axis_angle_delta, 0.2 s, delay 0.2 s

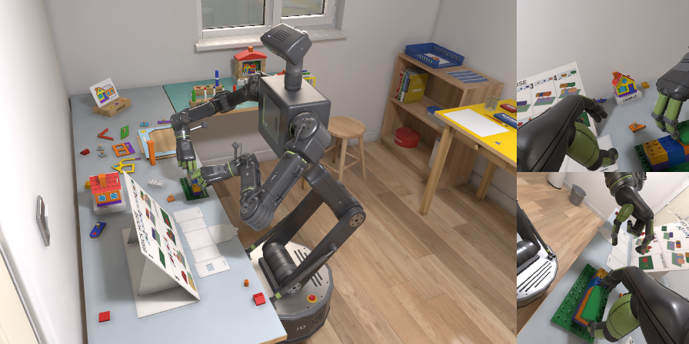R 374 -205 68, 3 1 -100, 2 100 1, 58, tips 15 11 124, 24 84 125, 7 84 125, -10 42 56, -22 42 51. L 374 -42 115, 45 -36 -82, -89 -9 -45, 54, tips 15 -12 124, 23 -81 126, 7 -81 125, -10 -40 66, -21 -39 59. Base. Camera 674 1317 1109, -31 -77 -56, -93 35 3

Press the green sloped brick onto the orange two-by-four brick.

right position: -0.1 0.0 -0.3; gripper: 4.3; thumb: 0.1 2.1 -0.3; index: -0.1 -1.0 -0.1; middle: 0.0 -1.0 -0.2; ring: 0.0 0.0 0.0; little: 0.1 0.0 0.0
left position: 0.0 0.0 0.0; rotation: -0.34 -0.94 -0.04 0.1; gripper: 5.4; thumb: 0.1 0.0 0.0; index: 0.0 -0.1 0.0; middle: 0.0 -0.1 0.0; ring: 0.0 0.0 0.0; little: 0.1 0.0 -0.1
base: 0.0 0.0 0.0
